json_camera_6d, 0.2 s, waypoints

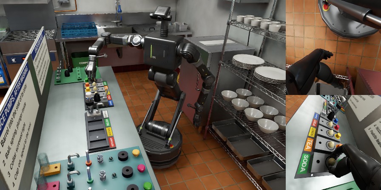R -394 -129 1708, -1 86 51, -16 50 -85, 28, tips 15 26 124, 24 68 125, 6 69 125, -10 42 56, -22 42 51. L 541 249 2143, 36 28 89, 36 -92 15, 96, tips 15 12 123, 21 -106 124, 4 -106 125, -13 -107 122, -28 -104 102. Base. Camera 1705, 2 -87 -50
{"right": {"position": [-0.394, -0.129, 1.708], "rotation": [0.987, 0.091, -0.131, -0.159, 0.498, -0.852], "gripper": 0.028, "thumb": [0.015, 0.026, 0.124], "index": [0.024, 0.068, 0.125], "middle": [0.006, 0.069, 0.125], "ring": [-0.010, 0.042, 0.056], "little": [-0.022, 0.042, 0.051]}, "left": {"position": [0.541, 0.249, 2.143], "rotation": [-0.861, -0.267, 0.433, 0.359, -0.921, 0.147], "gripper": 0.096, "thumb": [0.015, 0.012, 0.123], "index": [0.021, -0.106, 0.124], "middle": [0.004, -0.106, 0.125], "ring": [-0.013, -0.107, 0.122], "little": [-0.028, -0.104, 0.102]}, "base": [0.000, 0.000, 0.000]}

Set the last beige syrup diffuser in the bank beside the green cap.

{"right": {"position": [-0.395, -0.148, 1.694], "rotation": [0.987, 0.095, -0.127, -0.157, 0.497, -0.853], "gripper": 0.028, "thumb": [0.015, 0.025, 0.124], "index": [0.024, 0.068, 0.125], "middle": [0.006, 0.069, 0.125], "ring": [-0.010, 0.041, 0.056], "little": [-0.022, 0.042, 0.050]}, "left": {"position": [0.542, 0.249, 2.143], "rotation": [-0.862, -0.266, 0.432, 0.358, -0.922, 0.145], "gripper": 0.096, "thumb": [0.015, 0.012, 0.123], "index": [0.021, -0.106, 0.124], "middle": [0.004, -0.106, 0.125], "ring": [-0.013, -0.107, 0.122], "little": [-0.028, -0.104, 0.102]}, "base": [0.000, 0.000, -0.001]}
